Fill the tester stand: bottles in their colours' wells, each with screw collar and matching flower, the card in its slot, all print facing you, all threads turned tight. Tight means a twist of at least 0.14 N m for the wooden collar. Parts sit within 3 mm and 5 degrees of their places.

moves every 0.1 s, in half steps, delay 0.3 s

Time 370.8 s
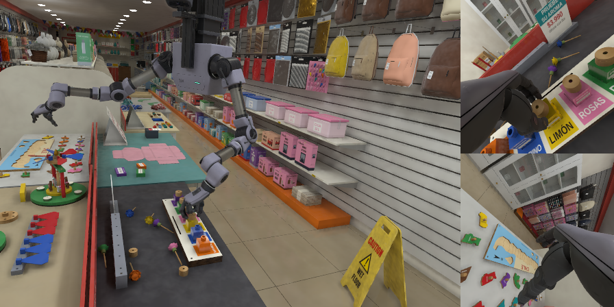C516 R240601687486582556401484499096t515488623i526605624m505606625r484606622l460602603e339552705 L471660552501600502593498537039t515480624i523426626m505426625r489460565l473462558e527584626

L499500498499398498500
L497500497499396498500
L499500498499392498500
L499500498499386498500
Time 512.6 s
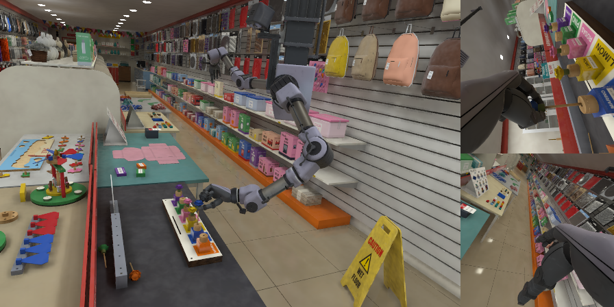C516 R471531839509598519499481598096t515488623i526605624m505606625r484606622l460602603e526526762 L479639533421540454558528424003t515467625i521443626m505455566r488459559l472461554e585569515

L500544500
L500556500
L500556500
L500546500
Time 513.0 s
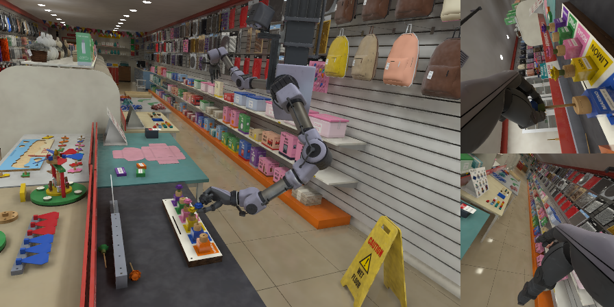C516 R471531839509598519499481598096t515488623i526605624m505606625r484606622l460602603e526526762 L479643533420540454558528424003t515467625i521443626m505455566r488459559l472461554e585572517

L500534498
L500518500
L500508500
hold
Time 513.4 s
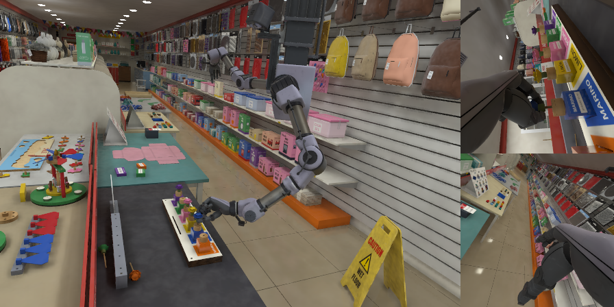C516 R471531839509598519499481598096t515488623i526605624m505606625r484606622l460602603e526526762 L479654532420540454558528424003t515467625i521443626m505455566r488459559l472461554e584580523

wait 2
Lt501496499i499504498
L500502500t500501500i500501500
Li500499500
L502498500t500501500i500499500
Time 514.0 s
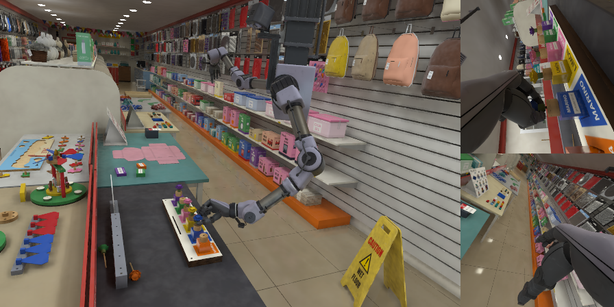C516 R471531839509598519499481598096t515488623i526605624m505606625r484606622l460602603e526526762 L479656533421540454558528424003t515467625i521443626m505455566r488459559l472461554e583582525

L511494505t500501500i500499500
L522492512i500499500
L534480521t500505500i500495500
L541462525t501508499i501491499m500501504r500501503l500501503
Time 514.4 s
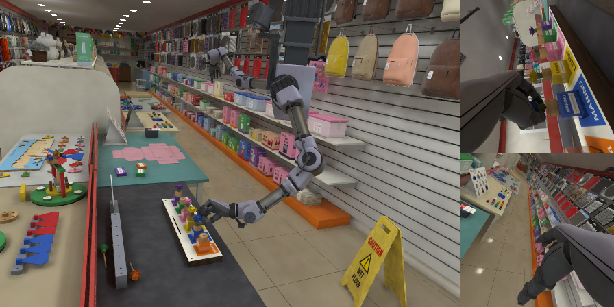C516 R471531839509598519499481598096t515488623i526605624m505606625r484606622l460602603e526526762 L479656533421540454558528424006t514469625i521441626m505455566r488459559l472461554e583582525

L538446520t501510499i501489499m500501505r500501505l500501504
L527438515t501510500i501489500m500500506r500501505l500501504
L514446510t500510500i501490500m500500504r500500504l500501503
L505464503t500511500i501490500m500500503
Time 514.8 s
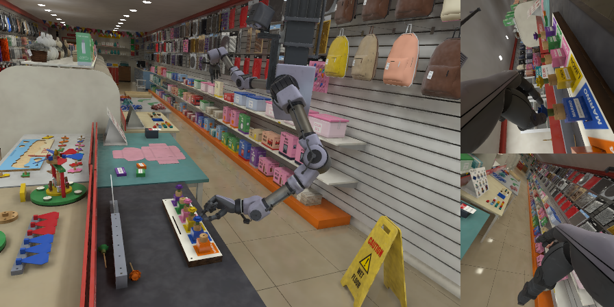C516 R471531839509598519499481598096t515488623i526605624m505606625r484606622l460602603e526526762 L486651536421540454558528424012t514473625i522437626m505456567r488459560l473461554e589578523

L501480502t500511500i501489500
Lt500509500i501491500m500500501r500500501l500500501
Lt500505500
Lt500501500
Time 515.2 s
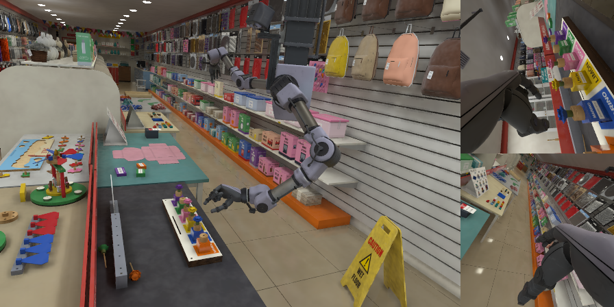C516 R471531839509598519499481598096t515488623i526605624m505606625r484606622l460602603e526526762 L490640539421540454558528424030t515485624i523424626m505456573r489460565l473462559e593569518

hold
Lt500502500i500497500m500500504
Lt500508501i501491501m500498521
Lt500515500i502484500m500477542
Lt500516499i502484499m500445546
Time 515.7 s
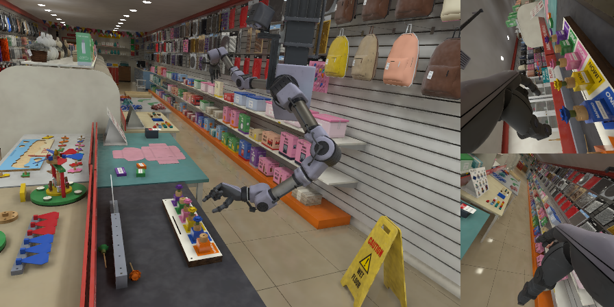C516 R471531839509598519499481598096t515488623i526605624m505606625r484606622l460602603e526526762 L490639539421540454558528424042t515493624i524415626m505456574r489460566l473462560e593568517

Lt500512498i501489498m500446530
Lm500462511
Lm500481500
hold
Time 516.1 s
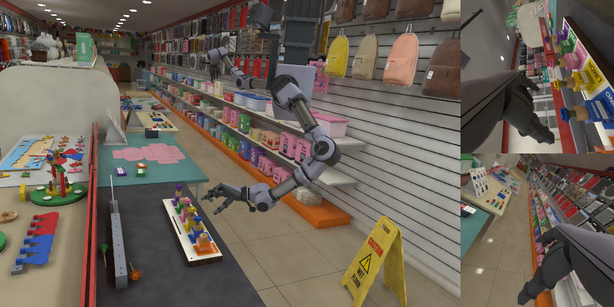C516 R471531839509598519499481598096t515488623i526605624m505606625r484606622l460602603e526526762 L490639539421540454558528424074t515506625i525399626m505437616r489460566l473462560e593568517

L499500498t500498501i500504501m500501499
L489504487493490502500t500495501i499508501m500508499
L472508472487478503500t500492502i499510501m500511500
L452514453479458503500t500490501i499510500m500511500
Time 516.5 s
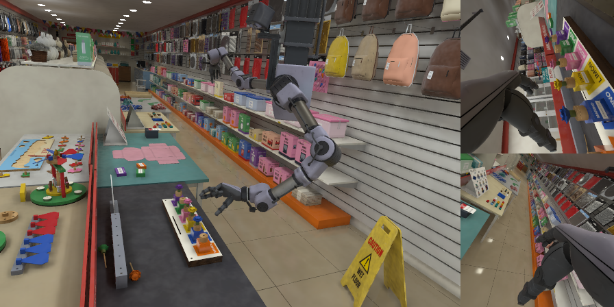C516 R471531839509598519499481598096t515488623i526605624m505606625r484606622l460602603e526526762 L490639539421540454558528424096t515512623i526394624m505395626r489460566l473462560e593568517

L439518431471444499500t500488501i499510500m500511501
L441520423470438486500t500491500i499510500m500511500
L450520421476440473500i500504500m500505500
L461518426483446461500t500498498i500504500m500505500
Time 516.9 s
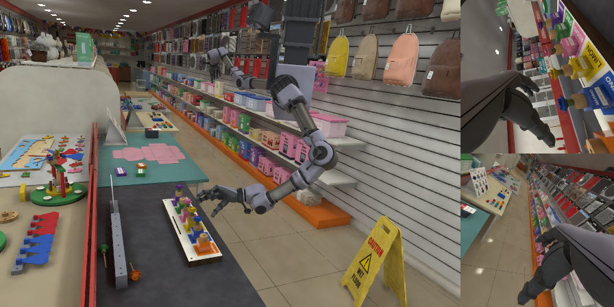C516 R471531839509598519499481598096t515488623i526605624m505606625r484606622l460602603e526526762 L484641532429534438570522432085t515505625i525405626m505405625r489460566l473462560e593577524

L469518436491454452500t500496499i500503500
L476516449502468445500t500497500m500502500
L478516457514480437500t500496500i500502500
L478516474524496436500m500501500
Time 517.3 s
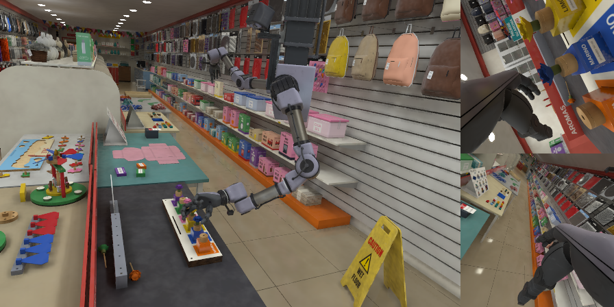C516 R471531839509598519499481598096t515488623i526605624m505606625r484606622l460602603e526526762 L474645514468529410594498466067t515496625i524414626m505415625r489460566l473462560e583593540

L474516489535510437500t500499500m500500499
L472514505545528443500t500498500
L464512520552544455500t500496500i500502500m500502500r500500499l500500499
L460512535557556469500t500499500i500501500m500500501r500501500l500501500
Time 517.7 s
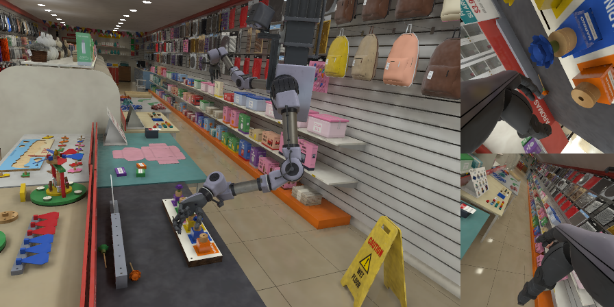C516 R471531839509598519499481598096t515488623i526605624m505606625r484606622l460602603e526526762 L470649505497543410588458478060t515492625i524417626m505417626r489460566l473462560e570597543

L456512545559562486500t500499500r500501500l500501500
L452512550560566501500i500499500m500499500r500500501l500500501
L453512548554562514500
L459510541545548519500
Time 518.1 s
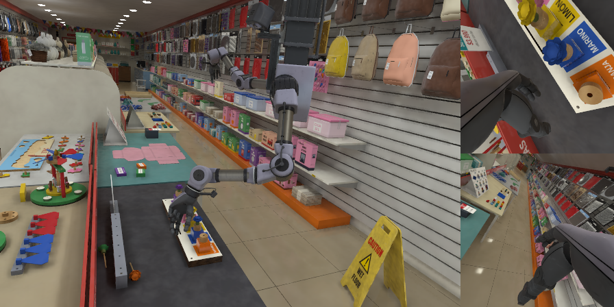C516 R471531839509598519499481598096t515488623i526605624m505606625r484606622l460602603e526526762 L463654509493573432558447438056t515489625i524418626m505418625r489460566l473462559e557591532

L472506528529530516500
L488502514514516510500
hold
L500502498502500500500
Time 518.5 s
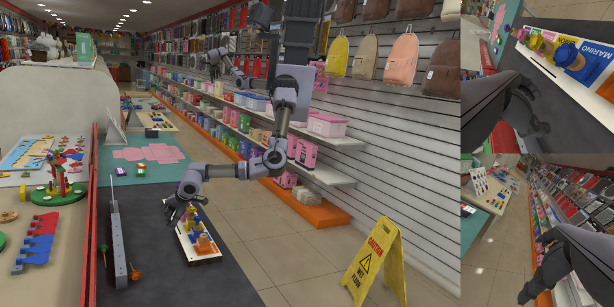C516 R471531839509598519499481598096t515488623i526605624m505606625r484606622l460602603e526526762 L452657521466590473524480405057t515489625i524417626m505417625r489460567l473463560e547584525

hold
hold
L500500500
B505502503
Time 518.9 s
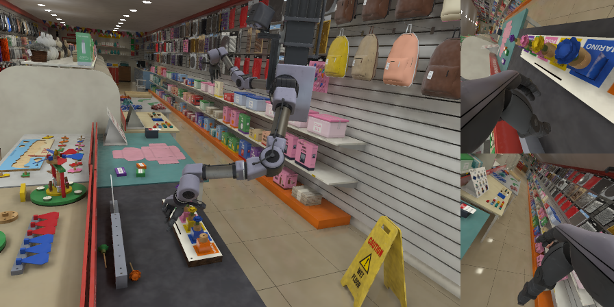C516 R471531839509598519499481598096t515488623i526605624m505606625r484606622l460602603e526526762 L450657523461590481518487402057t515489625i524417626m505417625r489460567l473463560e545584524

B516506511
B528512520
B540517528
B548521533
